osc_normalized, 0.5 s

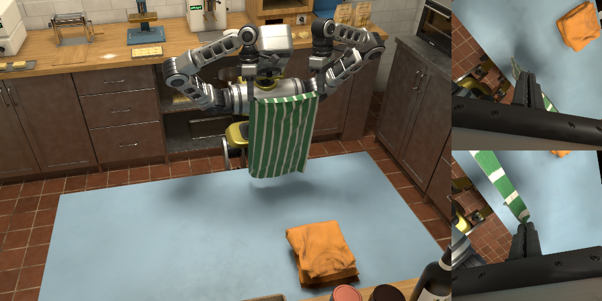R 308 -126 1259, 20 0 -98, 95 -27 19, 3. L 311 123 1258, 20 1 -98, 70 -70 13, 2. Base. Camera 1424 -397 1932, -78 12 -62, 18 98 -2

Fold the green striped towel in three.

[0.001, 0.000, 0.000, 0.004, 0.004, 0.007, 0.92, -0.014, 0.000, 0.001, -0.009, -0.001, 0.013, 0.95, 0.000, 0.000, 0.000]
